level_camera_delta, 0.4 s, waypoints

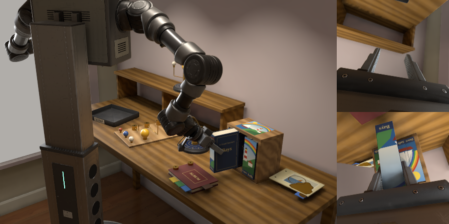R 202 647 1303, 71 64 28, -36 -1 93, 39. L -413 463 2051, 48 65 59, -78 0 63, 58. Base. Camera 788, 0 35 94, 100 0 0

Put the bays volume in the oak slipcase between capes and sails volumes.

R507514503499500496461 L499500500500500500500 B500500500
